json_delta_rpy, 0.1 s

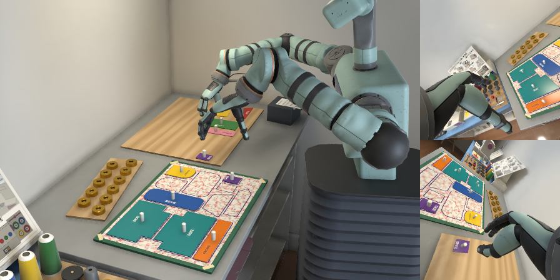R 518 -198 175, -1 1 -100, 72 70 0, 28, tips 12 19 105, 20 60 106, 5 59 106. L 417 374 373, 0 0 -100, -100 0 0, 81, tips 13 10 103, 18 -89 104, 3 -90 105. Base. Camera 328 1431 885, 10 -89 -44, -99 -12 0

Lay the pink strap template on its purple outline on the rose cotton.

{"right": {"position": {"x": 0.5, "y": -25.5, "z": -13.3}, "rotation": {"roll": 0.1, "pitch": -0.2, "yaw": 4.0}}}
